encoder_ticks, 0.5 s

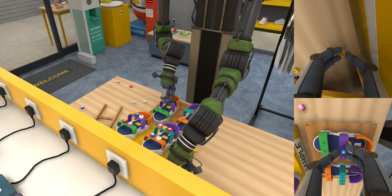R joints -42 -11 118 -22 -74 -145, 376 -7 88, -1 1 -100, -99 -12 1, 13, tips 0 -16 145, 12 14 147, -12 13 147. L joints 5 25 65 26 -53 141, 692 236 39, 7 -2 -100, 91 -42 7, 8, tips 0 13 145, 12 -11 147, -12 -12 147. Torso joints 730. Base. Camera 1102 438 691, -64 -51 -57, -60 80 -3
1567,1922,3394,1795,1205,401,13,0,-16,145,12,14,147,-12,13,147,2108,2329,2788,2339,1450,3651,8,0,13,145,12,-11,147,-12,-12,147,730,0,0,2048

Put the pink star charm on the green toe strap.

1571,1922,3418,1788,1177,407,32,0,-26,145,12,24,147,-12,24,147,2221,2185,3048,2666,1175,3056,0,0,5,142,12,-5,144,-12,-6,144,730,0,0,2048
